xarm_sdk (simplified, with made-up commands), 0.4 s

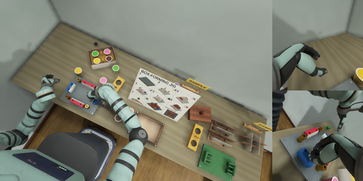R 423 68 86, 0 0 -100, -26 96 0, 19, tips 13 22 104, 18 52 105, 3 55 105. L 421 342 116, 63 0 -78, 1 -100 1, 39, tips 12 -13 104, 17 -65 105, 4 -65 105. Base. Camera 300 -187 964, 32 4 -95, 43 -90 11
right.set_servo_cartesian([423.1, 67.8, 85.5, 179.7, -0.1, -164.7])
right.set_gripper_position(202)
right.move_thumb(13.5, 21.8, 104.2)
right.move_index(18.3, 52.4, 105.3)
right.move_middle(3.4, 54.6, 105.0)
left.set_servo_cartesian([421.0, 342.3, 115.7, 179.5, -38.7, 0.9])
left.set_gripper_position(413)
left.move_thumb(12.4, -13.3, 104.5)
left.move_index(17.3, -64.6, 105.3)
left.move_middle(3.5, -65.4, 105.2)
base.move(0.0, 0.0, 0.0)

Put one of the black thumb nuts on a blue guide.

right.set_servo_cartesian([421.0, 67.0, 77.1, 179.3, -1.1, -164.7])
right.set_gripper_position(42)
right.move_thumb(14.5, 32.9, 101.4)
right.move_index(17.6, 44.9, 103.1)
right.move_middle(3.6, 51.4, 104.0)
left.set_servo_cartesian([421.0, 342.4, 115.7, 179.5, -38.7, 0.9])
left.set_gripper_position(414)
left.move_thumb(12.6, -12.7, 104.5)
left.move_index(17.3, -64.0, 105.3)
left.move_middle(3.5, -65.3, 105.2)
base.move(0.0, 0.1, 0.0)
